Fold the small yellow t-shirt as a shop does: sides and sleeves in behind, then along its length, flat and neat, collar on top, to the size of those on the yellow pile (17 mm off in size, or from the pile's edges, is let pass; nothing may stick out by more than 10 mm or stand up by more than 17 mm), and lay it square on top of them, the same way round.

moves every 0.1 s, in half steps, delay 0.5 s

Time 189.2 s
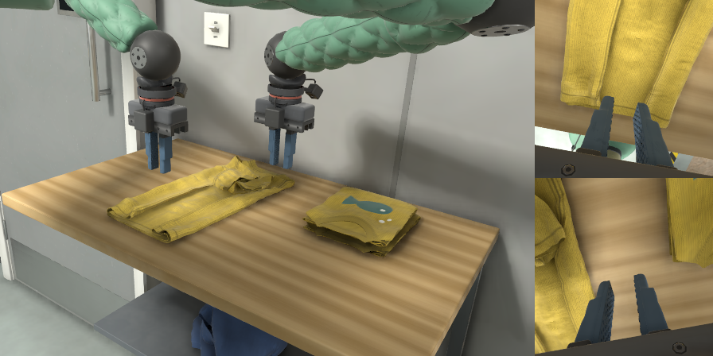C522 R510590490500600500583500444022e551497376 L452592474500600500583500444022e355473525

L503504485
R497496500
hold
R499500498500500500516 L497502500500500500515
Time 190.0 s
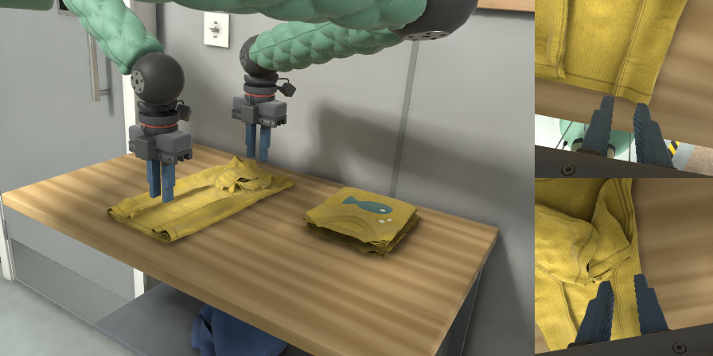C522 R499594508500600500583500444022e541500394 L456598459500600500583500444022e368477522

R504542505497500492500e474524532 L498540497502500503500e520532493
R502534503498500494500e480518520 L498532497e522524493
R501526502498500497500e478528524 L498524497
R501520502498500497500e478526527 L499518498
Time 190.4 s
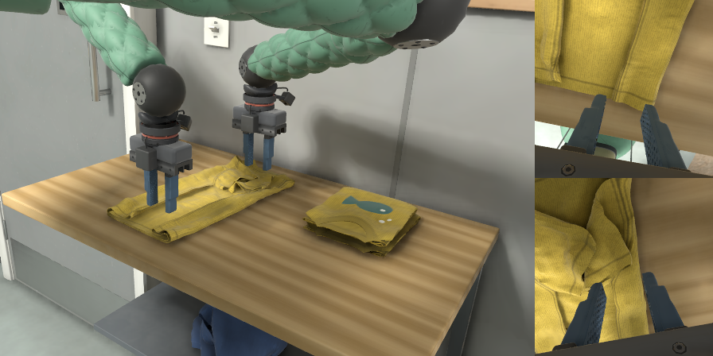C522 R500602509503600497583496444038e539504398 L456606460498600501583502444037e371482521

R501514502e483522518 L498512501503500500500
R501508502 L498506501
R500502500499500498500
L498500497
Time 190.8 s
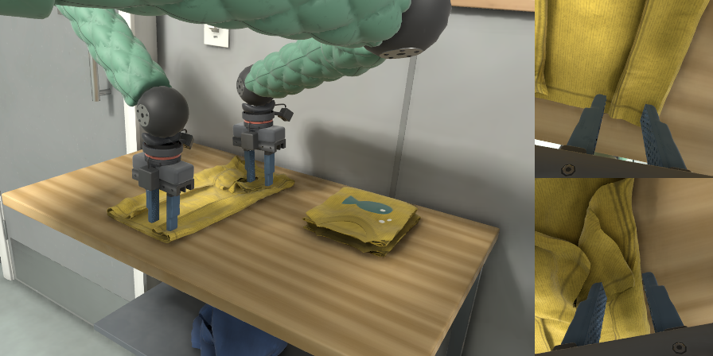C522 R501610510507600495582491444038e536507402 L456613460497600502583504444037e374486520

hold
hold
R496496498500500500497 L499498498500500500497
R496496501 L500498497
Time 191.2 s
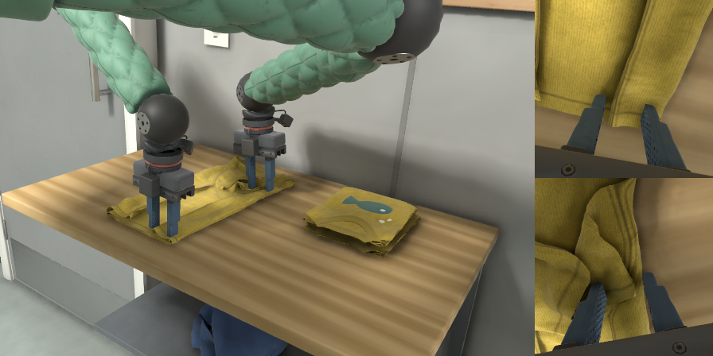C522 R502613511508599494582490444038e535508403 L456616460496600503583505444037e375488520

R494498502
R494498502502500499497 L500498497500500500497
L500498497
R496496501500500500497 L500498497500500500497
R494496499 L500498497
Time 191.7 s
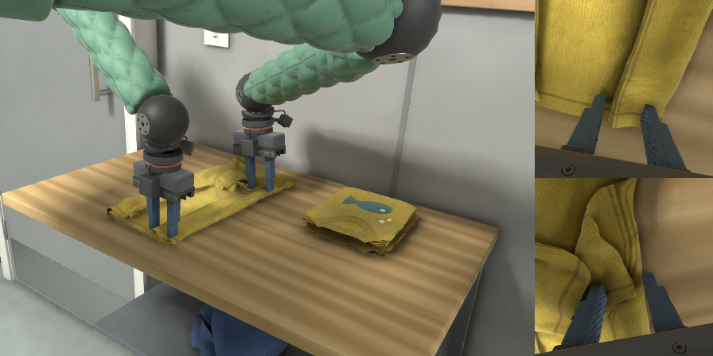C522 R502613511508599494582490444036e534508403 L456616460496600503583505444034e375488520

R494496499500500500497 L500498497500500500497
R496496501 L502498496
R496496501500500500497 L502498496500500500497
R494498502
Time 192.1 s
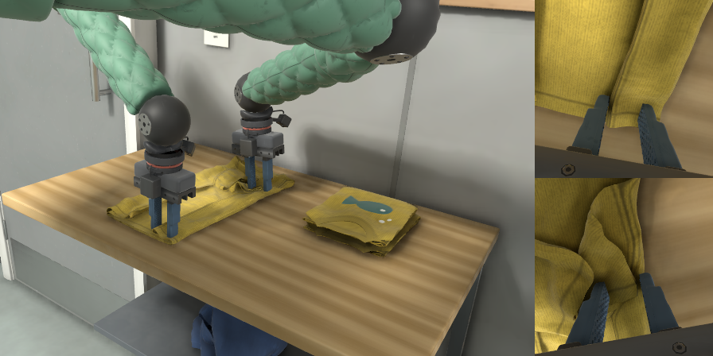C522 R501613511509599494582490444030e534508404 L457616459496600503583505444028e376488519

R496498501500500500497 L500496497500500500497
R496496501
R496496501500500500497 L500498497500500500497
R494496499 L502498496
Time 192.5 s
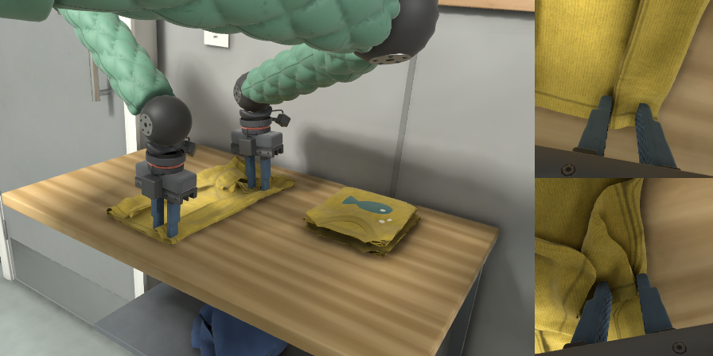C522 R500613512508599494582490444024e534508404 L457616459496600503583505444022e377488519

R494496499500500500497 L502498496500500500497
R496496501 L500496497
R494496502500500500497 L500496497500500500497
R494496502 L502496496
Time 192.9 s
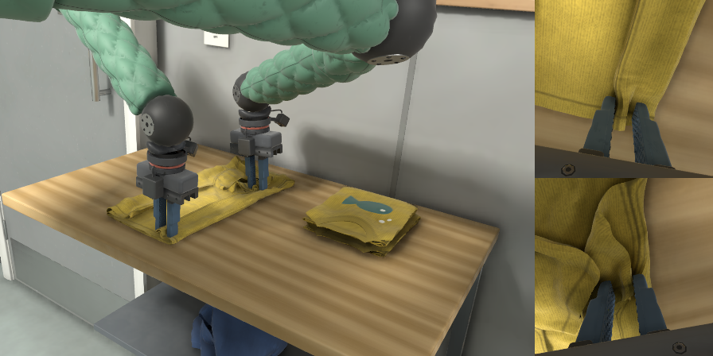C522 R500613512508599494582490444018e533508404 L458616459496600503583505444016e377488519

R494496502502500499497 L502498496500500500497
R496496501 L502496496
R494496499500500500497 L502496496500500497497
hold
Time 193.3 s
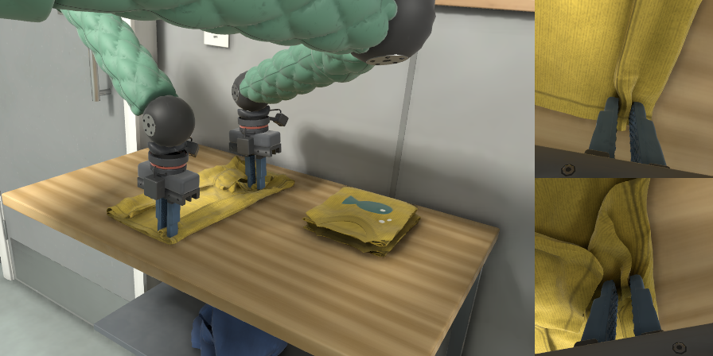C522 R499613513508599494582490444012e533509405 L458615458496600503583505444010e378489519

R497496500 L499498498500500500500
hold
hold
L497498500500500500507
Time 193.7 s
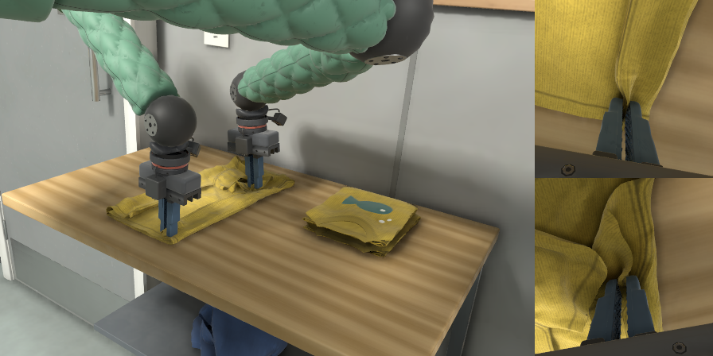C522 R498613513508600494582490444003e533509405 L459615458496600503583505444003e378489519

hold
hold
L498498497500500500507
hold
hold
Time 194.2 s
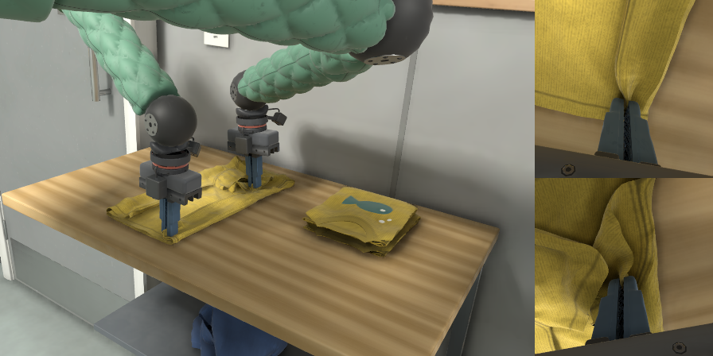C522 R498613513508600494582490444003e533509405 L459615458496600503583505444003e378489519

hold
R507490492501502502500 L500492497
R517484487502502503500 L502488496
R525478483504504505500 L504484495
R522476486505504506500 L504484495
R520472490504506505500 L502486496500500497500
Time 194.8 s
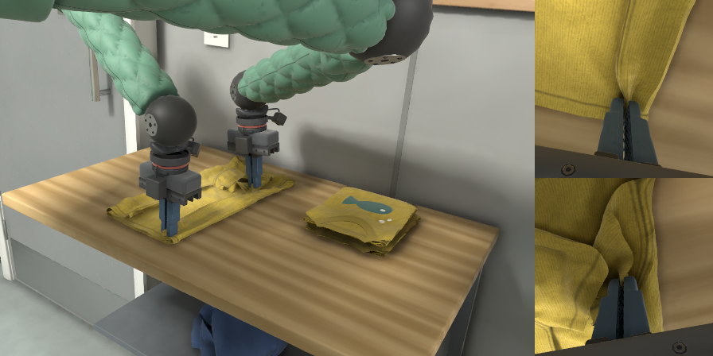C522 R498613513508600494582490444003e533509405 L459615457496600503583505444004e378489518

R517470492504506505500e507498490 L502486496
R515466493502508503500e505492494 L500484497499500498500
R514464495502508503500e506494491 L500484497
R513458497502510503500e504494495 L502484496499500498500
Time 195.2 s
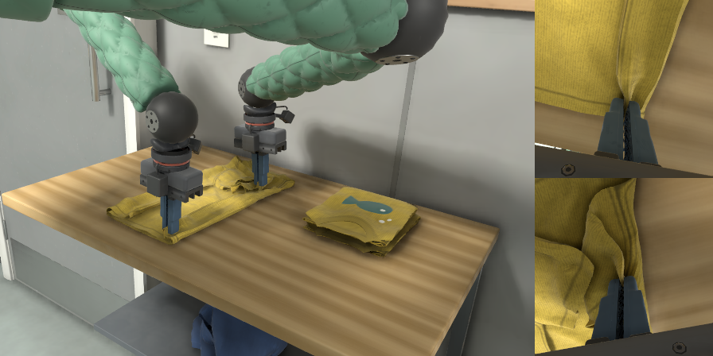C522 R503609510505600496581494442003e537508400 L460613457496600503583505444004e379488518

R513456497502512503500e504494495 L502486493498500497500
R511454501501512502500e500494500 L501486494498500497500
R505458504501512502500e496494508 L498488497496500495500
R500458510500514500500 L499488498496500495500
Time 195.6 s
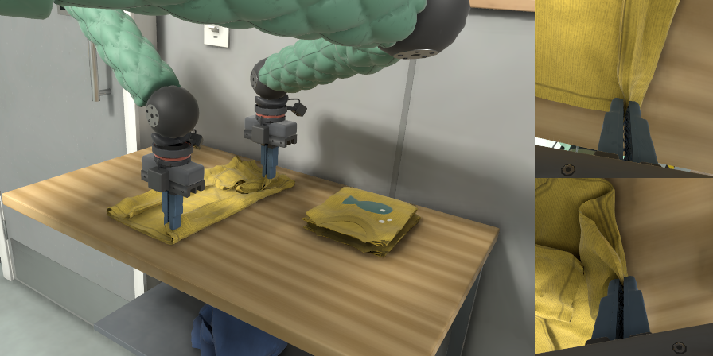C522 R507603509502600499578498438003e540504395 L461610456497600502583503444004e378486519

R497460512499516498500 L497490500495500494500
R489462516496516495500 L496490501497500492500
R485464519494516495500 L494490502496500491500
R479470521494516495500 L496492501496500491500
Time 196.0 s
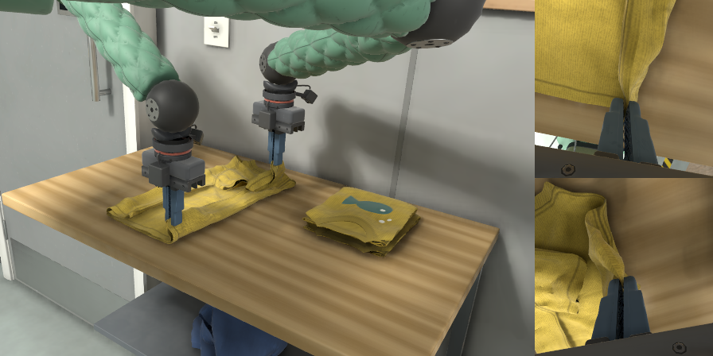C522 R509595509500600500573500431003e542501393 L462608455499600500583501444004e377485519

R476478521494518495500 L493494500493500490500e476510508
R472490519492518493500 L493496500491500489500
R469500519490518493500 L492498503492500486500
R463512521488518491500 L488502504489500483500
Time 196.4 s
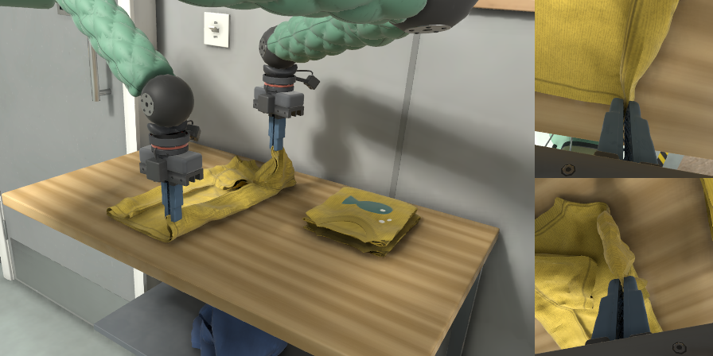C522 R508588513502600497565497424003e540497396 L462606456504600498583495444004e372486521

R461514525485520491500 L486502505488500481500
R459518526484520489500 L485502507487500483500
R458520524483520491500e430522574 L485504507489500483500
R461522522484518492500 L486504505489500483500
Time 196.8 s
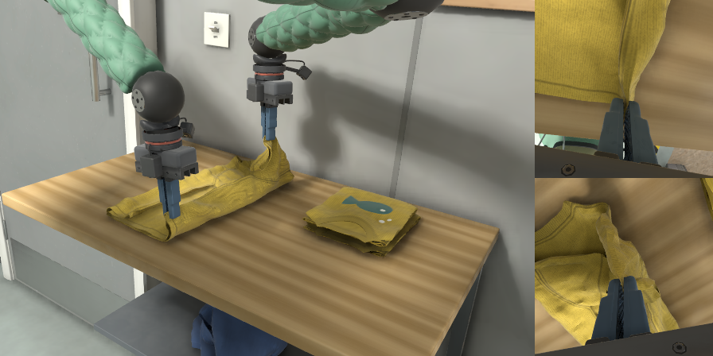C522 R503586517505599491554490416003e535495404 L461606456512599492582486444004e366487523

R465522520484516492500 L487506503489500483500
R466526518484516492500 L490506503488500484500e454528505
R468532517485514494500 L490510503488500484500e460526503
R469532516484514495500 L490510503491500485500e461528502
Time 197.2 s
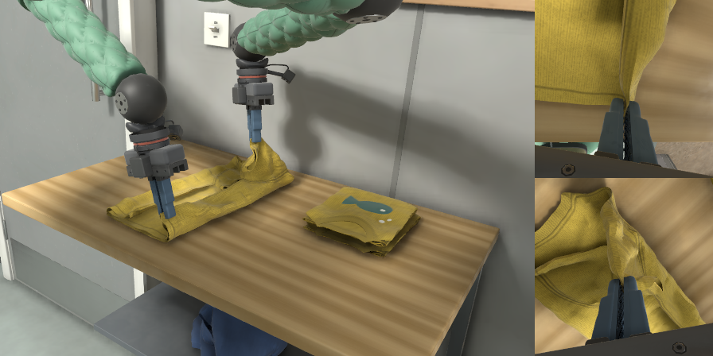C522 R495590523509597479541477412003e524498417 L458607458524596484579471446004e352493526

R471530515484512495500 L491510502491500485500
R473528514486510495500 L490508503491500485500
R477524513486508495500 L490508503491500485500
R479522511488508497500 L493506500489500486500
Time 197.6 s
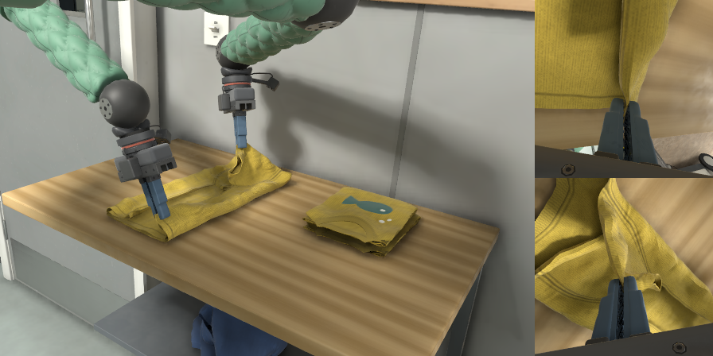C522 R488596527511594466529465411003e512503428 L456609459535590476575457449004e341498528

R479524509488506497500 L494508499490500487500
R482522506489506496500 L496508501492500486500
R484520505490504497500 L496506501493500488500
R490510503 L494504499
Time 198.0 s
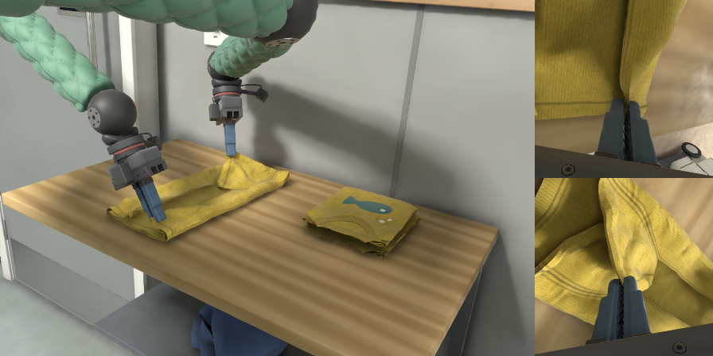C522 R482602531511589455521454414003e499510437 L454611461545584470570446453004e331504528

hold
R500496493500500500500 L500498493500500500500
hold
hold
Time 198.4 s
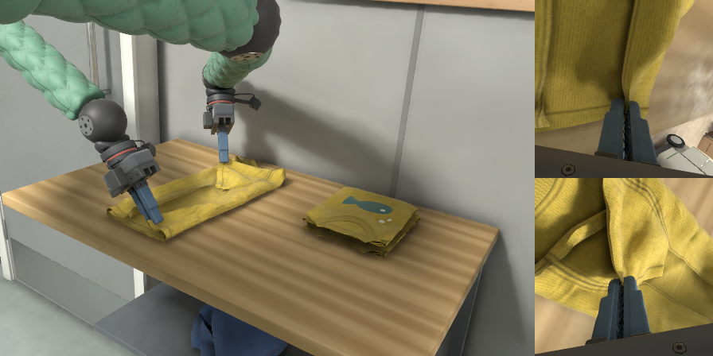C522 R478608534510584447516446417003e487517443 L452613462553577465564437456004e324509528

hold
hold
R498498501506498501519 L496496498504500505518
R496498505512496503500 L493494500507500510500
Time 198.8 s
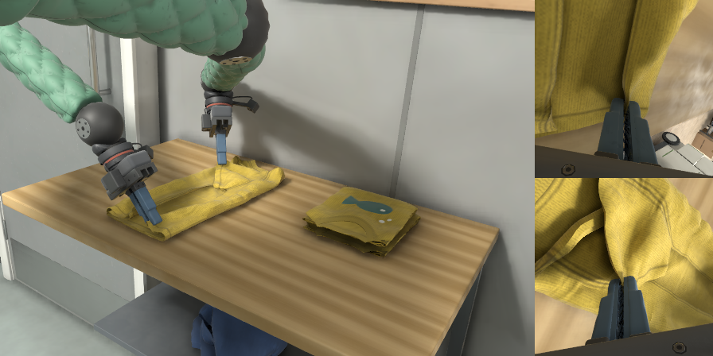C522 R478608534510584447516446418003e486517443 L452613462553577464563436457004e324509528

R495498509518494504500e494500505 L491494502508502514500
R493498510518492504500 L488498501511502517500
R488496514519488505500 L485498504513500520500
R483498518520484507500 L480498507515500523500
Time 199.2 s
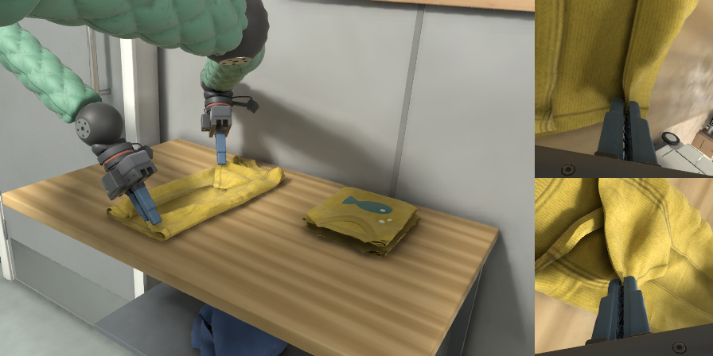C522 R477608534510585448516447417004e486517443 L452613462553578465564437457004e324509528

R480498520523480507500 L480500510517500525500e548464501
R479498521523478507500 L479500511519500528500e556458500
R481496517522474509500 L479500511519500528500e554462499
R486496511520474510500 L482496509519500525500e549470498
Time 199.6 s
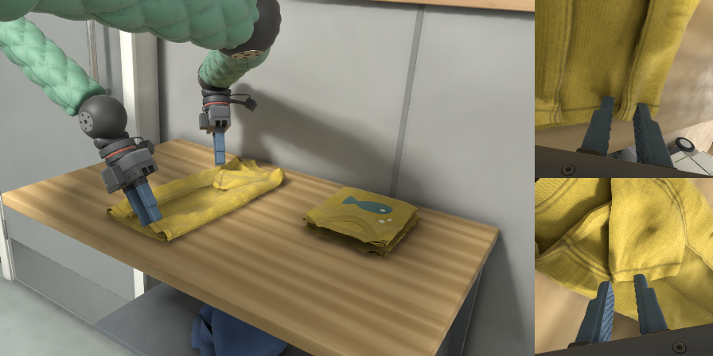C522 R476609537510591459523458412022e491514441 L449613463543585471570448452022e328503528

R495490504519474511500 L483490508517500522500e548468496
R500480497516474511500 L489480506515502519500
R505462494516472511500 L492462506513504517500
R507454490517472512500e537486476 L492452503513506517500
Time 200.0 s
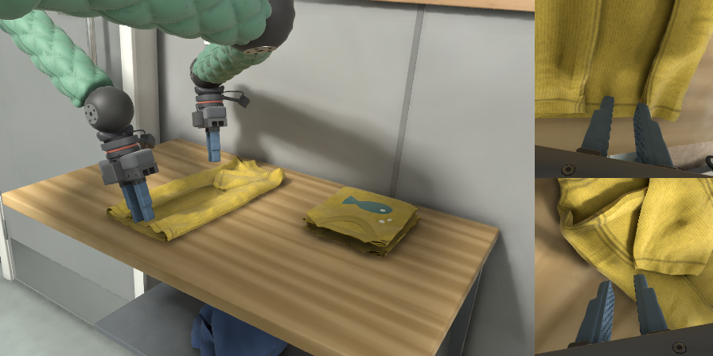C522 R471609542511596476539473412022e496512439 L445613466526595482578468447022e337495529

R510450487514472512500 L494444505512508516500
R510450487510470510500 L495444506511510514500
R512454486509470508500 L493448510509510511500
R515462486506470505500 L493456513504510509500
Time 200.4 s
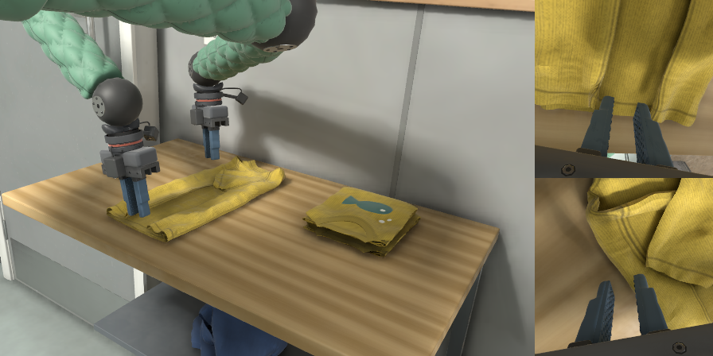C522 R471605543507599489557487419022e505509433 L443610468513599492581485443022e345487528

R524474482504470502500 L489466521503512508500e496474498
R533480477503468500500 L487472533501518504500e484478499
R550482467502466499500e526496475 L483476551501524502500e468482502
R560482459500466500500e531496468 L483478563501528502500
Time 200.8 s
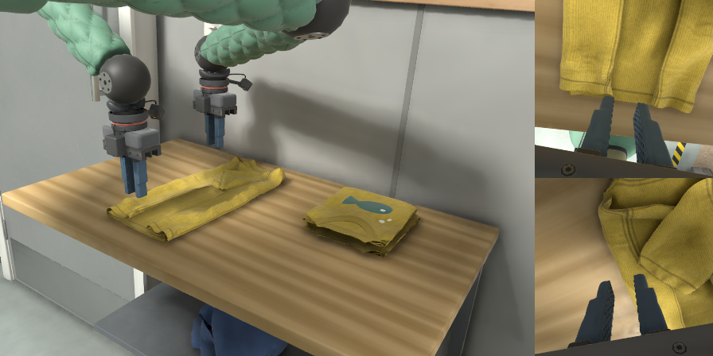C522 R473596540501600499573498432022e514504426 L441599470503600499578498437022e349476526

R570482456500466500500e535498463 L486478577501534502500
R576486452498464501500e535504460 L489480584500538500500e443518508
R576490452498464501500e534506462 L494484588500540500500e439542512
R570490459497464500500e526506465 L500486586499538498500
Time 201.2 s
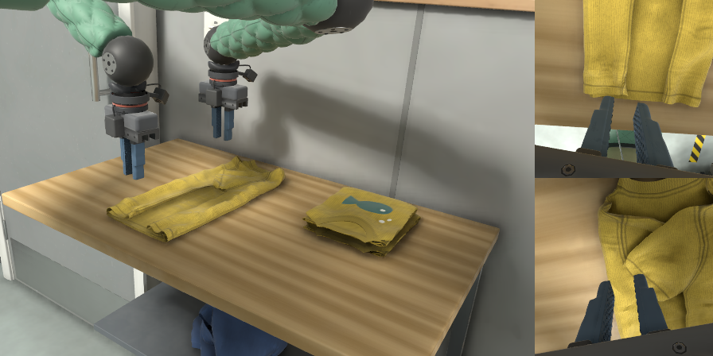C522 R480592536500600501587500451022e521501420 L439593478499600500570501428022e345470526

R557492466499464498500e517508477 L511490580502538499500
R546494472500464500500e512508483 L521494570502538499500
R540496480500464500500 L534494564500538500500
R532498486500464500500 L543498563500536500500
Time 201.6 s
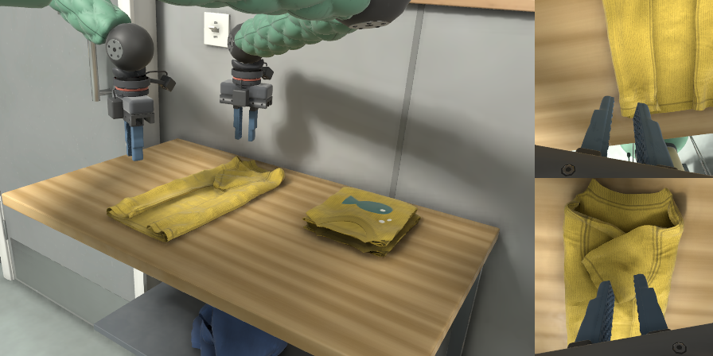C522 R495589527500600501597500474022e531498409 L436589495499600500549501413022e332471528

R527498489500464500500 L550498568500536500500
R525500491500464500500 L550500572500538500500e550526499
R521502494500464500500 L554500574502538499500e559526498
R520502497500464500500 L556500573502538499500e563530497
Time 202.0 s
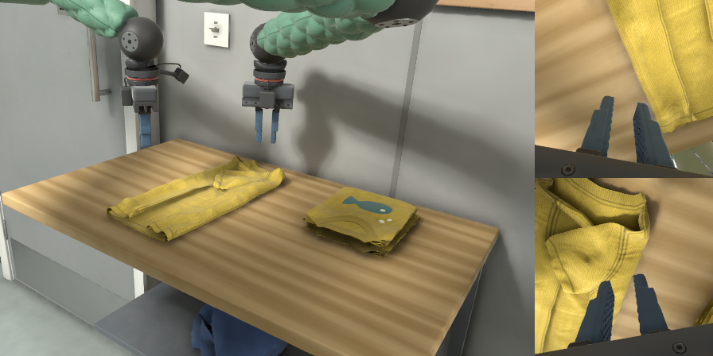C522 R505589522500600500600500500022e536498403 L440588511500600500524500403022e330472528

R518502497500464500500 L554502570502536499500e560536497
R516502498500466500500 L548502566502534499500e562538495
R513504500500468500500 L544504557502530499500e556540495
R510504503500470500500 L538504546503526500500e555536493
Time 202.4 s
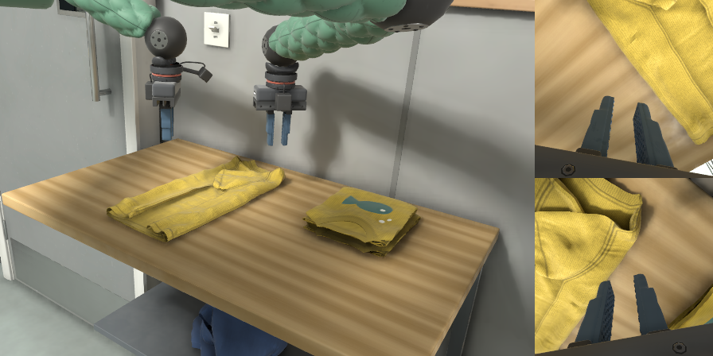C522 R511589520500600500597500526022e538498400 L451589526500600499497499400022e337475528

R504502505500472500500 L534504537503522500500e554530491
R501504504500472500500 L532506531502522499500
R498506507500474500500 L531506524502520499500
R496506511502476499500e478516527 L533506520502518499500
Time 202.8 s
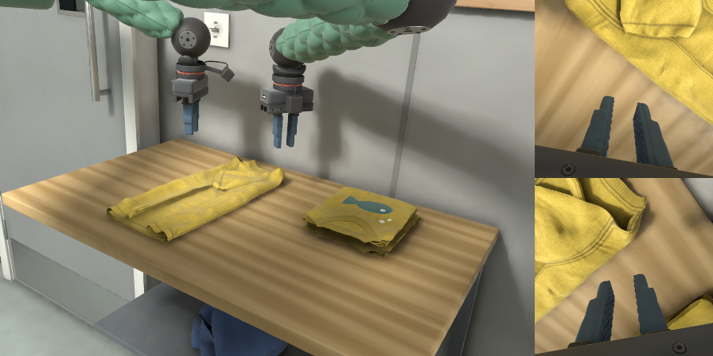C522 R514591521500600500587500549022e538499400 L461590540500600499473499404022e346480527

R493508510502478499500e476516531 L535506516502516499500
R491508512500480500500e475518529 L535508513500514500500
R487510513500480500500 L535510506500514500500
R485510517500480500500 L534512502500512500500
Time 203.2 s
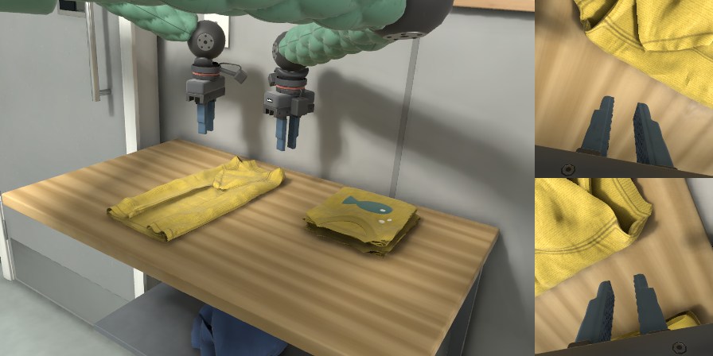C522 R515592522499600500576501565022e537501401 L468592547500600500458500409022e353484526

R482510519500482500500 L535510496502510499500
R481510517500484500500 L530510492502508499500
R487506510502490499500 L517504492
L505500496500502500500
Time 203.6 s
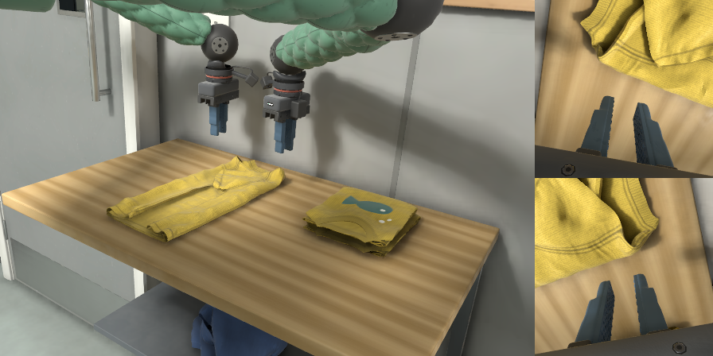C522 R513595525499600500565500576022e535502404 L476594550500600500449500414022e361487525

hold
L498496497
hold
hold
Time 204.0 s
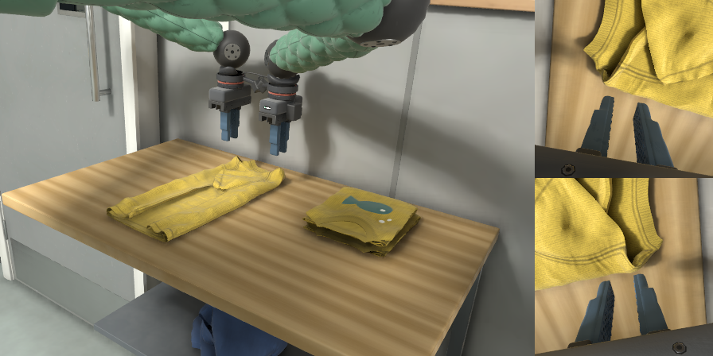C522 R510597529500600500556500583022e531504408 L482597549500600500444500417022e366491523

hold
R500496500
hold
hold
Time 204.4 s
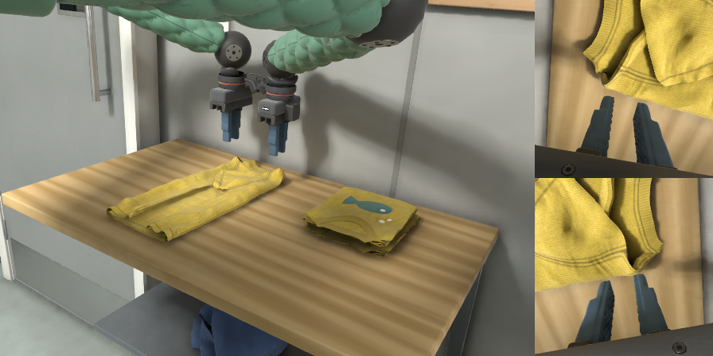C522 R510597529500600500556500583022e532504408 L482597549500600500444500417022e366491523

hold
R506508508498500501534 L506508508498500501534
R513522517496500501500 L513522517497500502500
R517530522494500502500 L519530521495500504500
R514528522497500502500 L516528521e557546476
R511524514498500501500 L511524514498500501500
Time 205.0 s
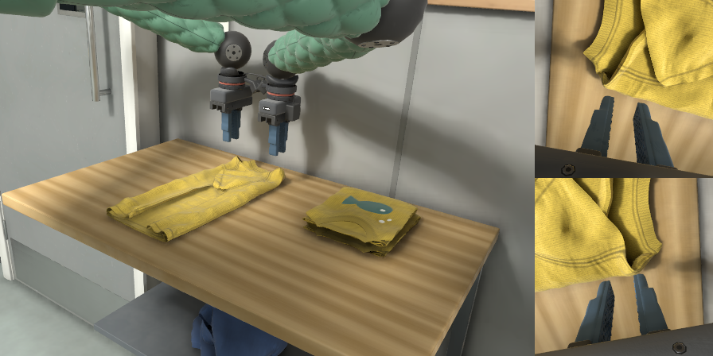C522 R510597529500600500556500583022e531504408 L482597549500600500444500417022e366491523

R505522506498500501500 L506522505
R501518502 L500522500
R500520500 L500518500
R499520498 L499520498
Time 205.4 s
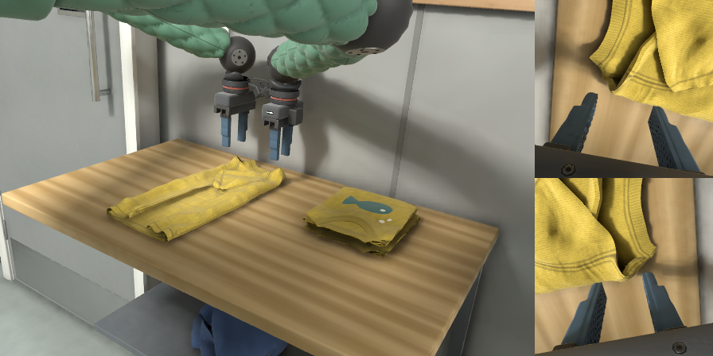C522 R513602533498600497556503583056e526509413 L485602553498600497444497417056e373497520

R499522498e469526526 L499520498
R499518498 L499518498
R499516498 L499518498
R499516498 L499516498
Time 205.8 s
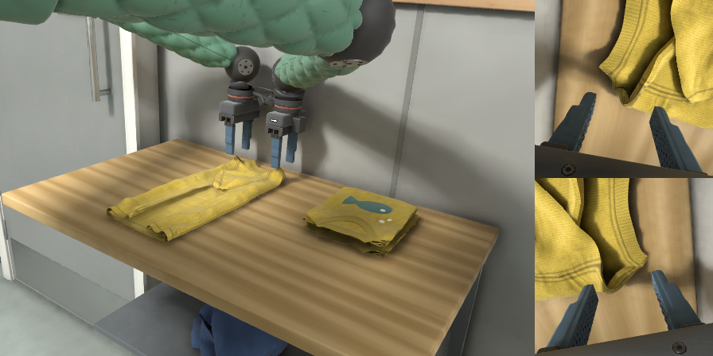C522 R515607535497600496556505583056e524512415 L486607555498600497444496417056e375500519

R499516498 L499516498
R499514498 L499514498
R498512497 L498514497e532532483
hold
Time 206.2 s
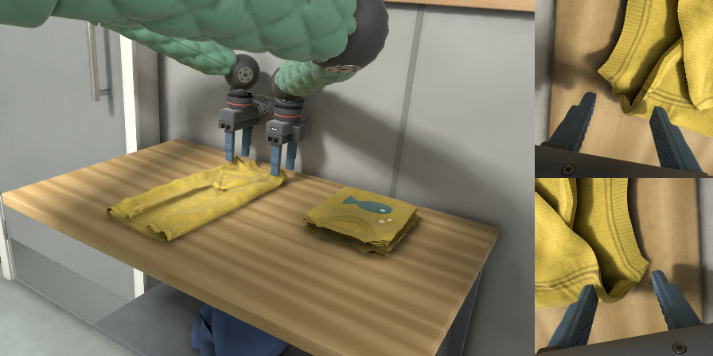C522 R515612535497600496556505583056e523514416 L486612555498600497444496417056e376504518

R499502496
R500502497
hold
hold
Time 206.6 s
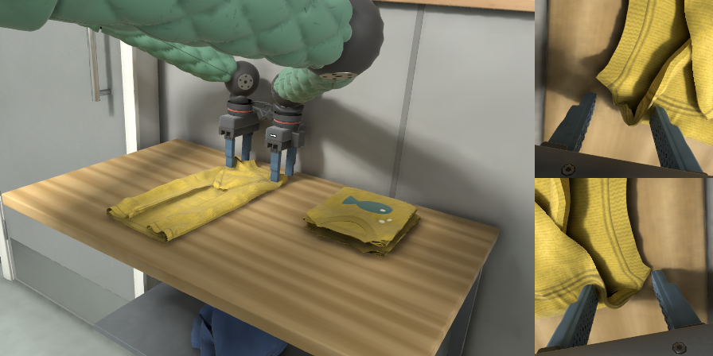C522 R515616535497600496556505583056e521516417 L486616555498600497444496417056e377506518

hold
hold
L499498498
hold
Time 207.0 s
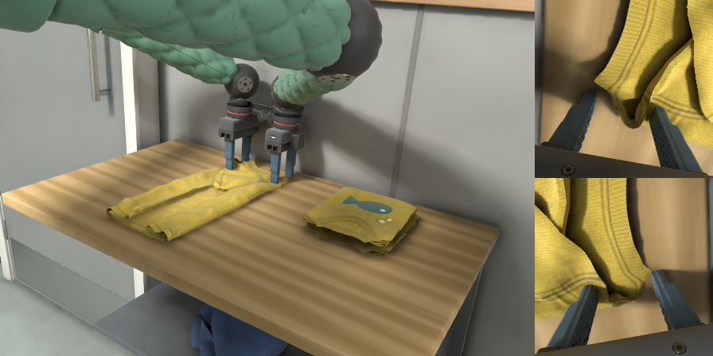C522 R515616535497600496556505583056e521517417 L486616555498600497444496417056e378506518

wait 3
R499502496500500500497 L498498497500500500497
R498502494
R497502492 L496498495
R497502492502500499497 L496498495500500500497
R497502492 L496498495
R497502492500500500497 L496498495501500502497
L495498494
